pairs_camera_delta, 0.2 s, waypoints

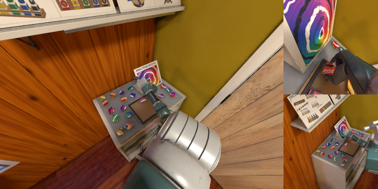R 81 -13 861, 2 65 76, 75 -51 42, 25, tips 15 19 124, 15 73 126, 6 45 63, -10 43 56, -22 42 51. Base. Head -53 49. Camera 1556, 0 -65 -76

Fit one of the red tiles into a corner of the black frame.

position x=+0 y=+2 z=+2 grip=-15 thumb thumb_x=+1 thumb_y=+10 thumb_z=-2 index index_x=+1 index_y=-10 index_z=-2 middle middle_x=+0 middle_y=+0 middle_z=+0 ring ring_x=+0 ring_y=+0 ring_z=+0 little little_x=+0 little_y=+0 little_z=+0 | base forward=+0 left=+0 turn_left=+0.0 | head pan=+0.1 tilt=-0.1
